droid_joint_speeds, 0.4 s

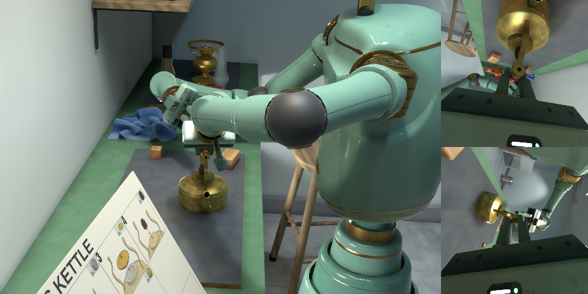R joints 49 12 -21 72 -126 137 114, 468 -49 155, -51 84 -20, -49 -9 87, 14. L joints 109 57 -114 123 -83 35 143, 437 101 152, 12 -71 -69, 99 17 0, 19. Torso joints 284. Base. Camera 360 1313 681, 3 -92 -39, -100 -5 4

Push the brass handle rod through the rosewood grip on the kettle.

[-0.05, -0.05, 0.03, 0.04, -0.02, -0.07, 0.07, 1.00, 0.00, 0.00, 0.00, 0.00, 0.00, 0.00, 0.00, 1.00, 0.000, 0.000, 0.000, 0.000]
